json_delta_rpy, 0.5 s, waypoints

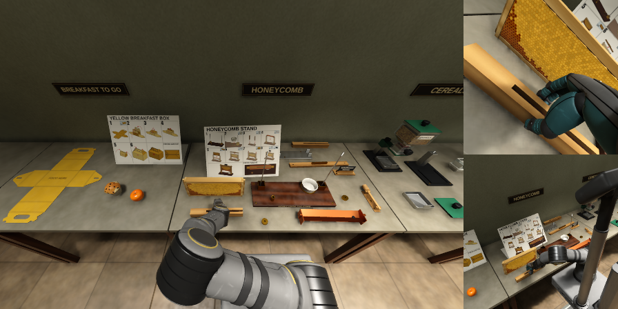R 385 231 31, 0 9 -100, 100 0 0, 24, tips 13 21 104, 20 57 105, 5 58 105. Base. Head 0 45. Camera 21 160 784, 71 0 -71, 0 -100 0

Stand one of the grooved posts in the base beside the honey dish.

{"arm": {"position": {"x": 14.7, "y": -32.8, "z": 90.1}, "rotation": {"roll": -9.1, "pitch": 0.2, "yaw": -0.1}, "grip": 0.11, "thumb": {"thumb_x": 4.0, "thumb_y": 28.5, "thumb_z": -11.5}, "index": {"index_x": -2.1, "index_y": -15.5, "index_z": -5.0}, "middle": {"middle_x": -1.0, "middle_y": -15.0, "middle_z": -6.1}}, "base": {"forward": -0.1, "left": 0.0, "turn_left": 0.0}, "head": {"pan": -0.1, "tilt": 0.0}}
